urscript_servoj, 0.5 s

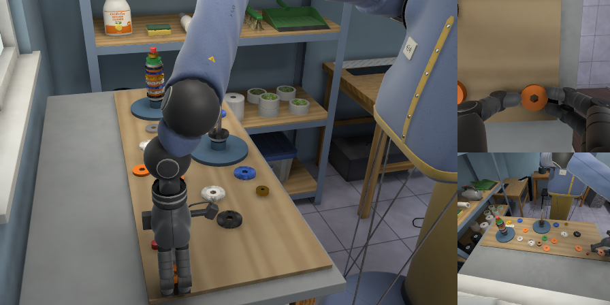R joints 106 -17 -120 71 -61 25 87, 746 335 18, 0 0 -100, -6 100 0, 39, tips 0 -32 158, 15 29 160, -15 29 160. Torso joints 625. Base. Camera 732 974 668, -11 -85 -51, -99 12 2
servoj([1.8511, -0.2933, -2.0936, 1.2432, -1.0641, 0.4389, 1.5194])
rq_move(190)
set_thumb([0.000, -0.032, 0.158])
set_index([0.015, 0.029, 0.160])
set_middle([-0.015, 0.029, 0.160])
set_torso([0.625])
set_base([0.000, 0.000, 0.0000])

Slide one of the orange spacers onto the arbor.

servoj([1.8955, -0.2702, -2.0835, 1.2906, -1.0609, 0.4576, 1.5388])
rq_move(216)
set_thumb([0.000, -0.028, 0.157])
set_index([0.015, 0.026, 0.160])
set_middle([-0.015, 0.027, 0.159])
set_base([0.000, 0.000, -0.0002])
